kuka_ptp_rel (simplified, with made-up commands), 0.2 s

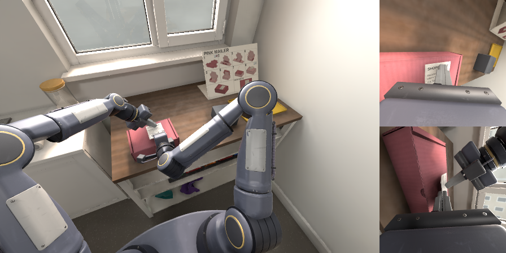R joints 4 46 50 130 45 -78 -149, 482 -17 856, 92 10 -38, 38 4 93, 0. L joints -6 41 13 81 3 45 20, 568 -8 845, 17 -56 -81, 9 -81 58, 0. Torso joints 344. Base. Head -18 47. Camera 48 -24 1357, 65 -21 -73, -31 -95 0

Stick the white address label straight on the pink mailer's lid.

R: GRIP(14.1)
